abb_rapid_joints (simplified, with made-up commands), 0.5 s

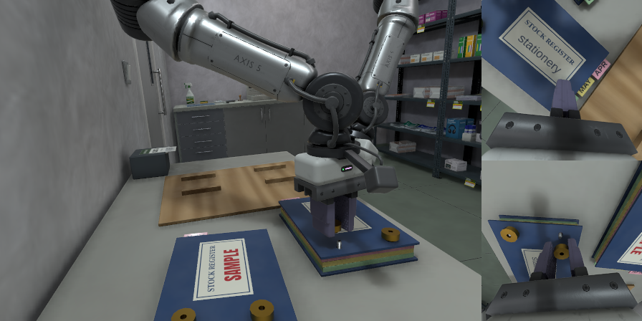R joints 31 23 -65 60 44 -62 -131, 474 -210 916, 1 0 -100, -22 -98 0, 23. L joints 52 1 -135 59 31 -1 -143, 372 -67 903, 5 -59 -81, -100 -9 0, 0. Torso joints 699. Base. Camera 725 -538 1119, -80 55 -25, 58 81 -7
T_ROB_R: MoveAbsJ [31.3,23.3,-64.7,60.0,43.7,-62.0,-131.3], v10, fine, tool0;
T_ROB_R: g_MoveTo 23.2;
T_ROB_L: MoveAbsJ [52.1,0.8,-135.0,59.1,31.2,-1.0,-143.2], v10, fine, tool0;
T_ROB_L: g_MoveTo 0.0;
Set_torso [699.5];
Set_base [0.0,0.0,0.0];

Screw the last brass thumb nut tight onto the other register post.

T_ROB_R: MoveAbsJ [32.1,22.4,-64.6,57.7,44.5,-61.5,-133.2], v20, fine, tool0;
T_ROB_R: g_MoveTo 18.3;
T_ROB_L: MoveAbsJ [51.6,0.4,-135.2,58.0,31.2,-0.6,-143.3], v10, fine, tool0;
T_ROB_L: g_MoveTo 0.5;
Set_torso [698.7];
Set_base [0.2,-0.1,0.0];
